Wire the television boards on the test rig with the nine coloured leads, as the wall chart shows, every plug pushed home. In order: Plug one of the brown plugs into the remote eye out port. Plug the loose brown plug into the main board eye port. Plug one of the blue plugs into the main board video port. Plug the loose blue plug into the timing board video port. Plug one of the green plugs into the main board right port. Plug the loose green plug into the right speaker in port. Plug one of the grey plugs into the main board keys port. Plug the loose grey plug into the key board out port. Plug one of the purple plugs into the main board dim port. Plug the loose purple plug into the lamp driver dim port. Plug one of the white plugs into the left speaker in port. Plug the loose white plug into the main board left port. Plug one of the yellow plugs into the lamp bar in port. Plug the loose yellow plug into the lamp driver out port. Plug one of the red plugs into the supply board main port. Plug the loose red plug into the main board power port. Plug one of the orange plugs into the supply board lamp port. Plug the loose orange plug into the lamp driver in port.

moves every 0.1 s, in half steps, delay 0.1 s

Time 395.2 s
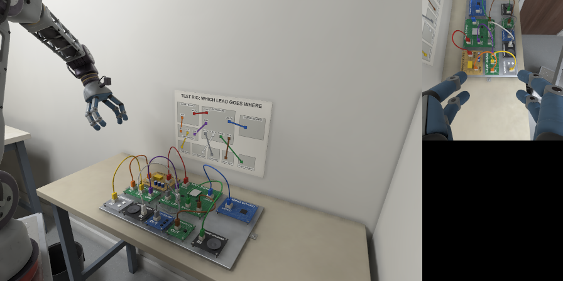C520 R413566460545586474454497411080t519452647i518548647m482548647r482452647e385476388

done
